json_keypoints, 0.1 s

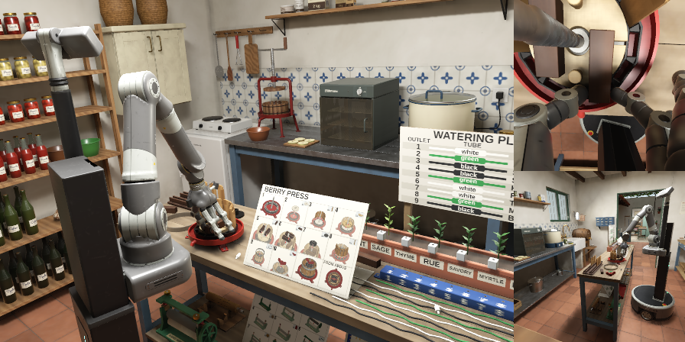R 395 268 88, 15 4 -99, 24 -97 -1, 29, tips 0 -27 175, 30 101 174, 0 25 178, -30 107 171. Base. Camera -309 -1169 799, 53 79 -30, 82 -57 -8
{"arm": {"points": [377.7, 262.6, 206.6, 389.5, 291.5, 88.2, 401.2, 243.5, 87.9], "thumb": [0.0, -27.5, 175.4], "index": [30.3, 101.3, 174.1], "middle": [0.0, 25.3, 178.1], "ring": [-30.3, 106.7, 171.2]}, "base": [0.0, 0.0, 0.000]}

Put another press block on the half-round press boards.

{"arm": {"points": [377.0, 262.7, 207.1, 388.5, 292.8, 88.7, 400.8, 242.6, 88.4], "thumb": [0.0, -27.7, 175.3], "index": [30.3, 113.2, 166.6], "middle": [0.0, 26.9, 178.1], "ring": [-30.3, 117.7, 162.3]}}
